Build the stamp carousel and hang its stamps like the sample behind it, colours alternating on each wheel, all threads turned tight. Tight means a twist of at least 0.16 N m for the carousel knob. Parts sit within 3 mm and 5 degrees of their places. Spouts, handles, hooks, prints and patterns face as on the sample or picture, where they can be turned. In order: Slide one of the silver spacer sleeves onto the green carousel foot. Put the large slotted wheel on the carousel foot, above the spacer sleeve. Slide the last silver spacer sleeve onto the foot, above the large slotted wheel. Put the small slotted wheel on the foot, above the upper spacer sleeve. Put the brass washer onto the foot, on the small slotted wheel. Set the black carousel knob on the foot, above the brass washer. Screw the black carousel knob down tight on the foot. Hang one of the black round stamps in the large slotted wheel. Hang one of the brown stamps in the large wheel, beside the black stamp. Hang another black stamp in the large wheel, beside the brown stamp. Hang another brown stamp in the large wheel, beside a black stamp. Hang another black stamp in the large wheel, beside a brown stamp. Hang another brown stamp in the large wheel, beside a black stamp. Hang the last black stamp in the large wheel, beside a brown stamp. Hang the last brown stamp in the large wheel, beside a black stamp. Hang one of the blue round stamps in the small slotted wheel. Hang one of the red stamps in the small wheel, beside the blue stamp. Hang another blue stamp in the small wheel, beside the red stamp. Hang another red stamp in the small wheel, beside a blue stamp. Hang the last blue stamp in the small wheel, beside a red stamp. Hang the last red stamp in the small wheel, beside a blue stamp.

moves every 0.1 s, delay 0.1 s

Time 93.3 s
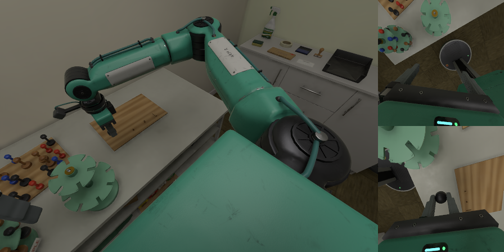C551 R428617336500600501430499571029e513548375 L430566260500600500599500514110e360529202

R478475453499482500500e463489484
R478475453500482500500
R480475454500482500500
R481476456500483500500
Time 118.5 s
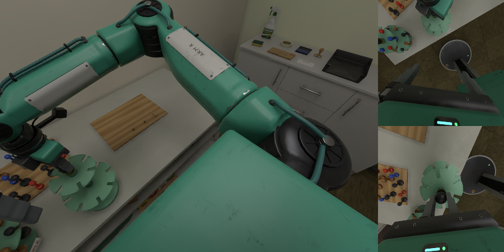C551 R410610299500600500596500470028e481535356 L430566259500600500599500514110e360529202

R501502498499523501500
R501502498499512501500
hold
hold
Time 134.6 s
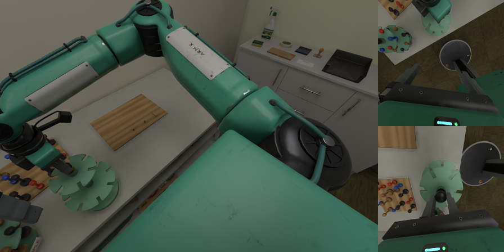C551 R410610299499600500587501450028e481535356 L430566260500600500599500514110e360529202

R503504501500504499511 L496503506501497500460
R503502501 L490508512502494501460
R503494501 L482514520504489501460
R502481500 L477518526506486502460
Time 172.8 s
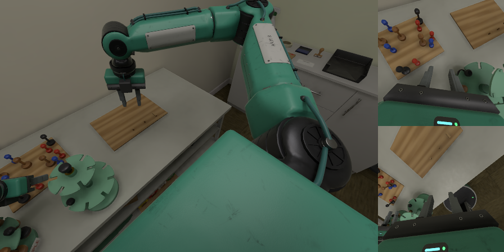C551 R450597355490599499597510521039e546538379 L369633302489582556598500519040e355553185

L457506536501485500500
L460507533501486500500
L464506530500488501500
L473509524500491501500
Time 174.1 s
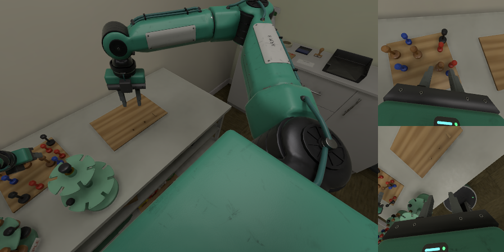C551 R450597354490599499597510521039e546538378 L344642325474582551589500545040e357561210

L496515509
L497516511
L496516510
L497514509
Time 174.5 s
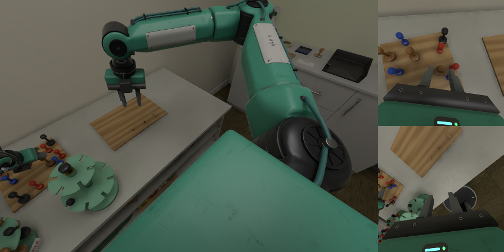C551 R450597354490599499597510521039e546538378 L342649329474582551589500545040e359564215

L497511506
L498506504
L499503501
hold
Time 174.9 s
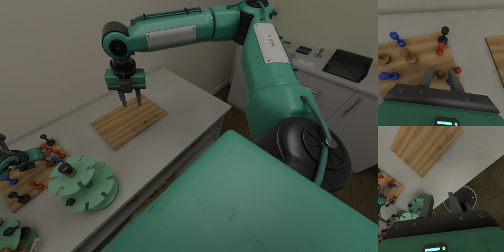C551 R450597354490599499597510521039e546538378 L340654332474582551589500545040e360568219

hold
hold
L501498499500500500478
hold
hold
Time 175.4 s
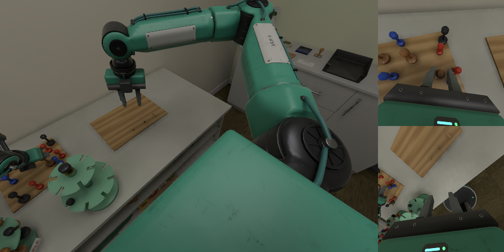C551 R450597354490599499597510521039e546538378 L340654332474582551589500545023e360568219

hold
hold
L501499499500500500495
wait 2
L501490498
L501479496
L504467487500501500500e494478487
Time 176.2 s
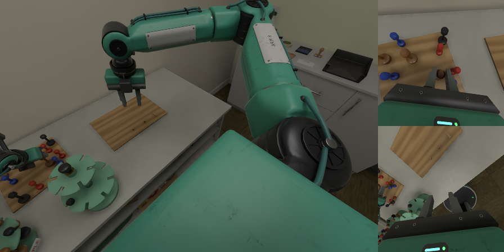C551 R450597354490599499597510521039e546538378 L341651332474582551589500545022e360567219

L508461476500503500500
L512459467500504500500
L514460462500505500500
L515461461500505500500
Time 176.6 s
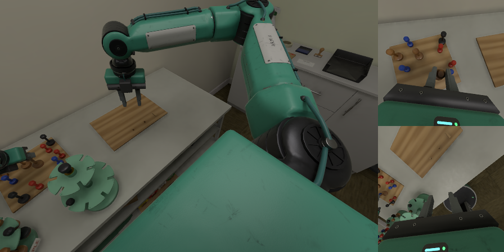C551 R450597354490599499597510521039e546538378 L344636322476582552591500542022e357557208

L515462461500505499500
L515461461500505499500
L515461461499505500500
L515461461499505500500
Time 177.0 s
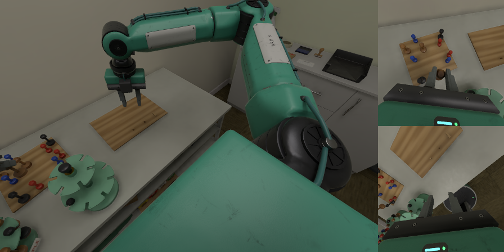C551 R450597354490599499597510521039e546538378 L350620306480582554594500535022e356549189

L515461461500505500500
L516463460500505500500e508488456
L520466460500505500500e510490457
L527474462500506500500e511495462
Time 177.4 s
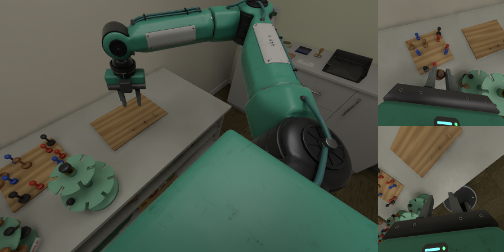C551 R450597355490599499597510521039e546538379 L356605290483582555596500529022e358544170

L535486465499506500500e510501466
L541502472499506499500e507505477
L545517479500506499500e504508488
L546527486500506500500
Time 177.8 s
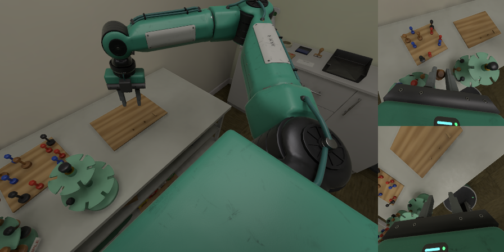C551 R450597355490599499597510521039e546538379 L371601277488582556598500521022e362543156

L546533491500506500500
L545534493500505500500
L545535493500505500500
L545534493500505500500
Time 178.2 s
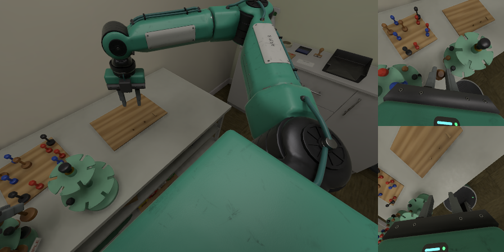C551 R450597355490599499597510521039e546538379 L389615273492582557599500513022e362548156

L544534493500505500500
L544534494500505500500
L542534494500504500500e493525528
L537530495500504500500
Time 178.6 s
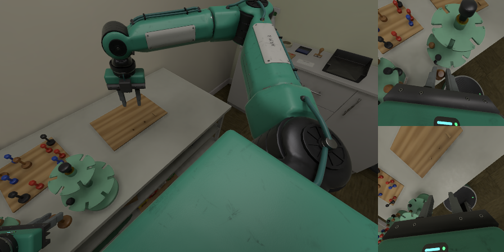C551 R450597355490599499597510521039e546538379 L408629271496582558600500506022e359557165

L531525498499504500500
L521519504
L511513509500501500500
L503507511
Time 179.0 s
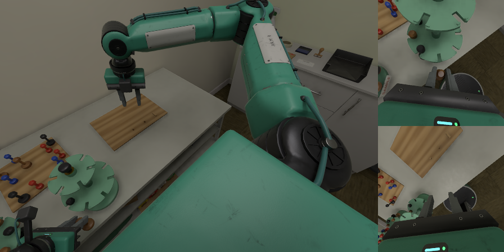C551 R450597355490599499597510521039e545538379 L418639271499582557600500502022e357566176

L499503510
hold
L500499501
hold
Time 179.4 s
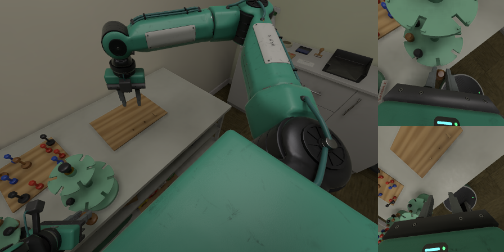C551 R450597355490599499597510521039e546538379 L418641275499582557600500502022e356568180

hold
L498499506
L496499513
L495500516
L495500516
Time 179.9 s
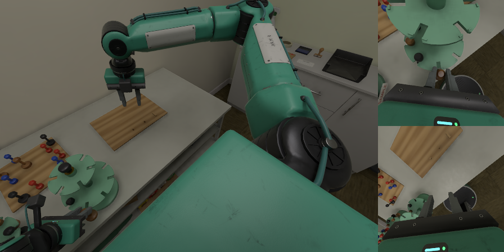C551 R450597355490599499597510521039e546538379 L417641278499582557600500502022e356568182

L495499515
L495499512500501500500
L491499506501503500500e499490500
L486499500500506500500
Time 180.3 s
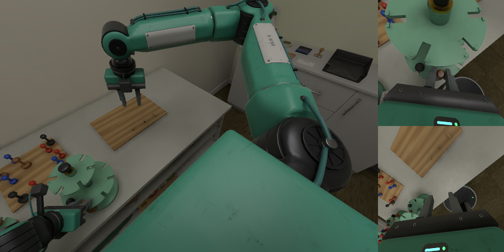C551 R450597355490599499597510521039e546538378 L415641284500582557600500501022e356567187

L481499498500508500500
L480499500500509500500
L480500502500508500500
L482501504500507500500
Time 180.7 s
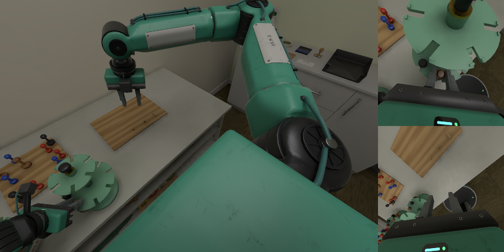C551 R450597355490599499597510521039e546538379 L407641284507582557599500489022e356560183

L487501504500506501500
L492501503
hold
L500500499501501500515
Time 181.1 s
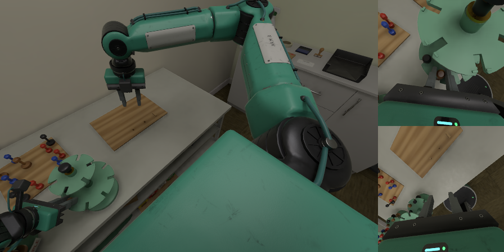C551 R450597355490599499597510521039e546538379 L402642286510582556598500482022e356555182

hold
L501500499500500500500
hold
L501499500
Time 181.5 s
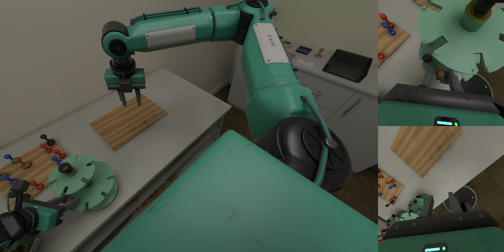C551 R450597355490599499597510521039e546538379 L402642286510582557598500482037e356555182

hold
hold
hold
L500491493
L498484489500500500503
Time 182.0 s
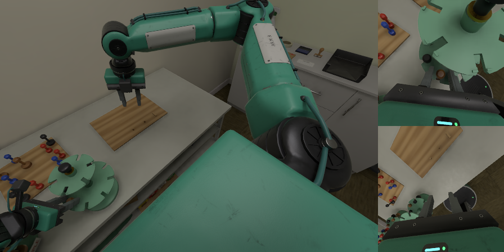C551 R450597355490599499597510521039e546538379 L402642286510582556598500482037e356555182

L492481492500498500500
L485483499500496500500
L473488512500492500500
L463492525500489500500e499492516
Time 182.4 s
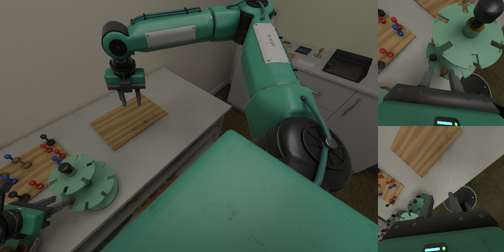C551 R450597355490599499597510521039e546538379 L397635284508582557599500486040e356551177

L456494532500487500500e498492522
L453494534500486500500e498493524
L453494533500485500500e499497526
L453493533500485500500e499499527
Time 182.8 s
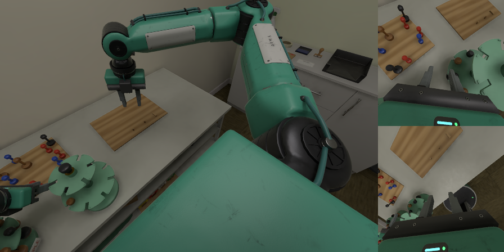C551 R450598355490599499597510521039e546538378 L378633297498582557600499505040e356548183

L452493533500485501500e500498528
L452493534501485501500e501498531
L454495535501485501500
L455496537500485500500
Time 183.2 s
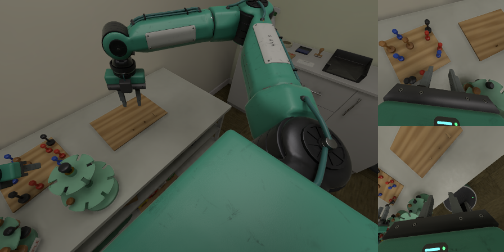C551 R450597355490599499597510521039e546538379 L358631312485582555597500526040e356547195

L459500540500484500500
L463503543500484501500
L469507546500485501500
L474509548500485501500
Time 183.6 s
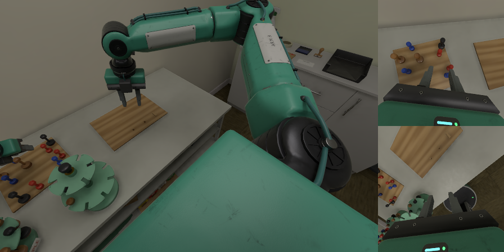C551 R450597354490599499597510521039e546538378 L342631327475582551590500545040e358549212

L479512548501485501500e522520561
L483514545501487501500e527521559
Re498501500 L486515535500491500500e527524549
L488515525500494500500
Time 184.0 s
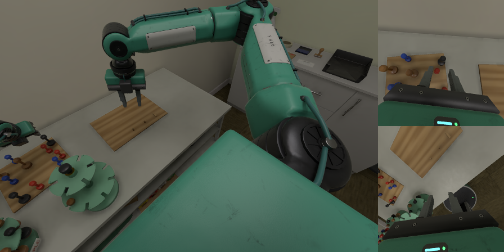C551 R450598354490599499597510521039e546539378 L332638349464582544578500563040e366558235

L491515514
L494510507501499501500
L497506501
hold
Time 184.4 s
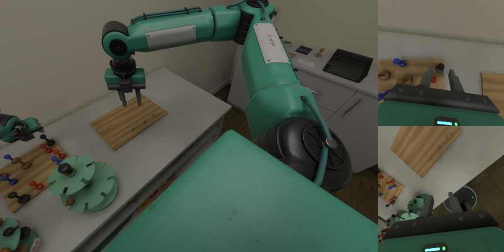C551 R450597354490599499597510521039e546538378 L328642355462582543575499566040e373564246

hold
hold
L499505501
L498511503
L497516505
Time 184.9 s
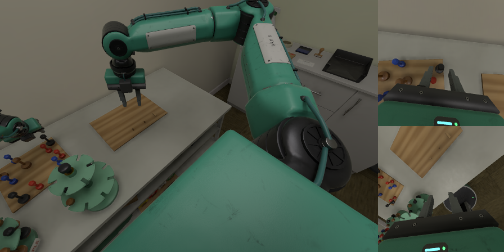C551 R450597354490599499597510521039e546538378 L328643355462582543575500566040e374565247

L496517506
L495516506
L495513506
L496510503
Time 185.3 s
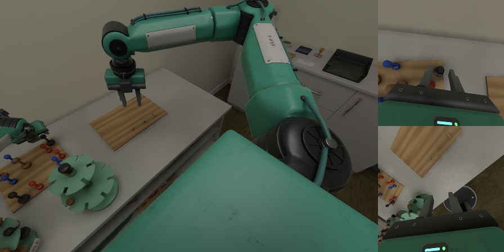C551 R450597354490599499597510521039e546538378 L326650358462582543575500566040e379573252

L498506501
L499502499
hold
hold
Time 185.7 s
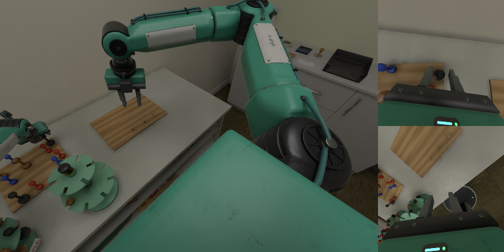C551 R450597354490599499597510521039e546538378 L324654360462582543575500566040e385578257

hold
L501499497500500500478
hold
hold
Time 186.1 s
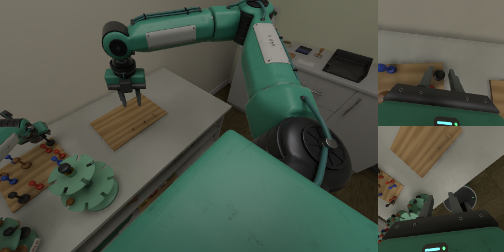C551 R450597354490599499597510521039e546538378 L324654360462582543575500566030e385578257

hold
hold
L502498497500499500495
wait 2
L501498497
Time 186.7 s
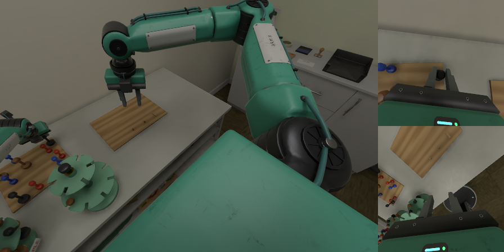C551 R450597354490599499597510521039e546538378 L324654360462582543574500567022e385578258

hold
hold
hold
hold
L503497496
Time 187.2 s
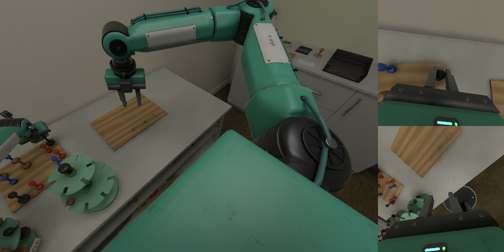C551 R450597354490599499597510521039e546538378 L324654360462582543574500567022e385579258

L503497495
hold
hold
hold
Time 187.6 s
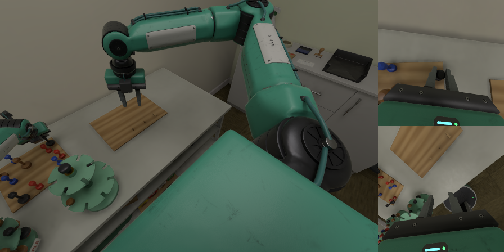C551 R450597354490599499597510521039e546538378 L324654360462582543574500567022e384578256

L502488498
L503477499500501501500
L504468501500502500500
L507468502500503500500
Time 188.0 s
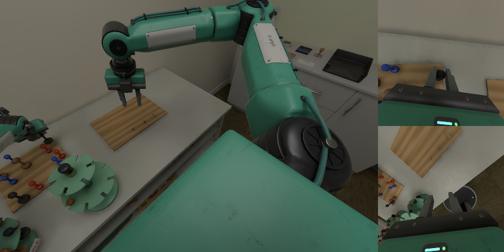C551 R450597354490599499597510521039e546538378 L325648360462582543575500566022e382574255

L513470497500504500500
L519474487500505500500
L526476473500506499500
L532477461500507499500
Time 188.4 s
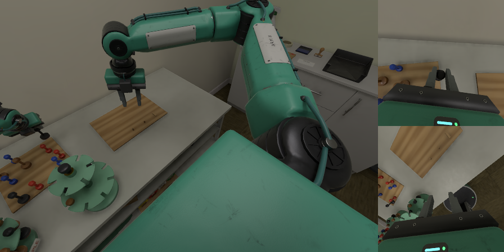C551 R450597354490599499597510521039e546538378 L330637358464582545579501561022e375564248

L535479456500507500500
L535482455500507500500
L535484455500508499500
L534484455500508499500
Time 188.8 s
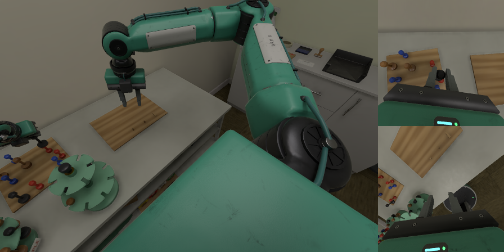C551 R450597354490599499597510521039e546538378 L345629341469581549585501553022e363550229

L534483455500507499500e489483459
L535483455499507500500e492483461
L535483455499507500500e494486462
L535485455499507499500e495490460
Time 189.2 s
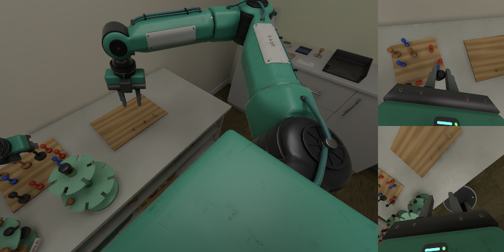C551 R450597354490599499597510521039e546538378 L359622323474582552590500544022e358543210

L534487455500508499500e497491461
L534492454500508500500
L533499452500508500500
L531508451499508500500
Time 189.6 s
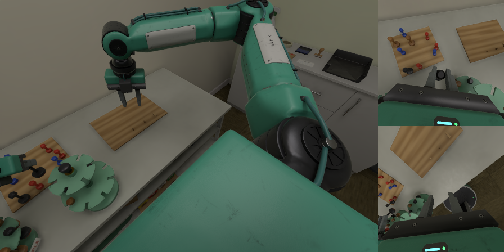C551 R450597354490599499597510521039e546538378 L373617304480582554594500534022e357539193

L528517452499508500500
L526524454500508500500
L525529456500508499500e503520467
L525531458500508499500e504525466
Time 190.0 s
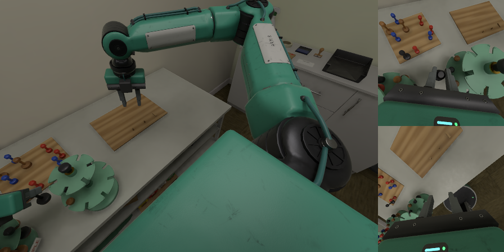C551 R450597355490599499597510521039e546538379 L384625285486582556597500523022e357544176

L530530462500508500500e505530472
Re497502500 L537527467500508500500e504533479
L546520478499508500500e502532495
L551513489499507500500e498527514
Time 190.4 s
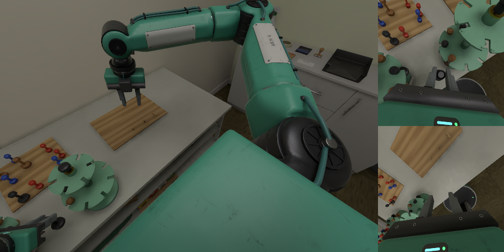C551 R450597355490599499597510521039e546538379 L395635271493582557599500513022e359555164

L549508498500507500500e495519526
L542504504500506500500e495515533
L530503509500504500500e495511532
L518503512500502500500
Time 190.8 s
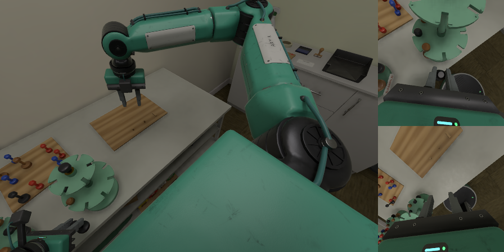C551 R450597355490599499597510521039e545538379 L416640270498582557600500503022e357565172

L507502512
L500502510
L498500506
hold
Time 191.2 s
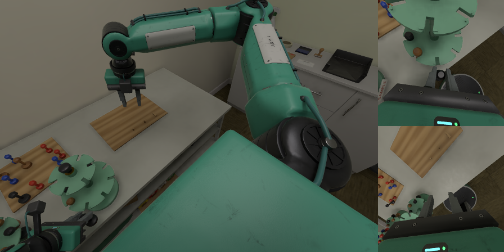C551 R450597355490599499597510521039e546538379 L419642275499582557600500502022e356568180

hold
L501500499
hold
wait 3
L500499500
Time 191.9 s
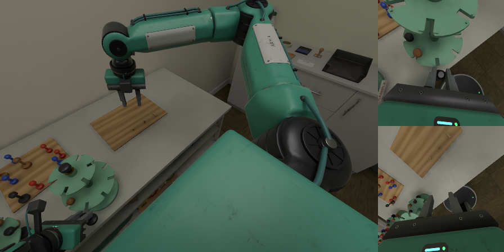C551 R450597355490599499597510521039e546538379 L419642275499582557600500502022e356568181

L499500501
hold
hold
hold
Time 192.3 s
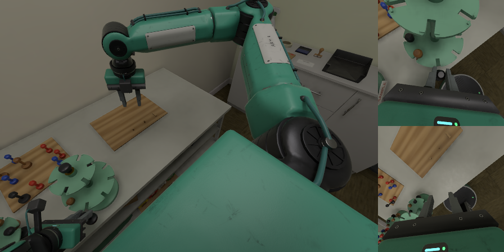C551 R450597355490599499597510521039e546538379 L418642275499582557600500502022e356568181

L498500506
L495500514
L494500519
L494499518
L493499514501502500500
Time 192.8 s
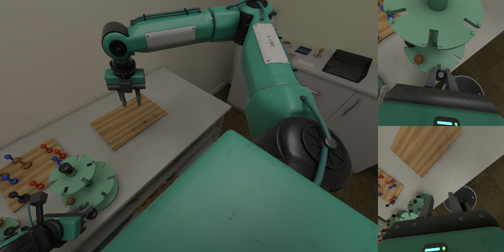C551 R450597355490599499597510521039e546538379 L416642280499582557600500502022e356567185

L489499511501503501500
L485500504500506500500
L480499499500508500500
L477499500501509500500e499478488
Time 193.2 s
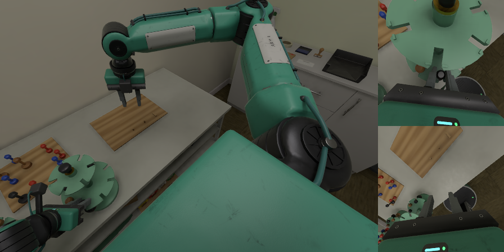C551 R450597355490599499597510521039e546538378 L412642284502582557600500497022e356564186

L478500503501509501500
L483500505500508501500
L489500504500505500500
L495500502500502500500
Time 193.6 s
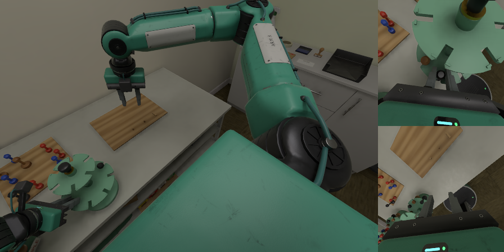C551 R450596355490599499597510521039e546538379 L403642286509582557599500484022e355555183

L498500500500501500515
L501500499
hold
hold
